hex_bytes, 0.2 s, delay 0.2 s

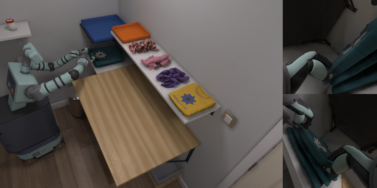R -381 1270 1661, 32 83 46, 48 -56 68, 6, tips 13 31 103, 17 49 104, 3 50 104. L -465 1268 1818, 46 72 52, -47 70 -54, 5, tips 12 -31 103, 17 -47 105, 4 -49 104. Base. Camera 1330, 5 72 69, 100 -7 0

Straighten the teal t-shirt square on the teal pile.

7F3825816800800800FFF8008008008047EE80480B7E980B8077DE820800800800FFF800800800800800800800800800800800800
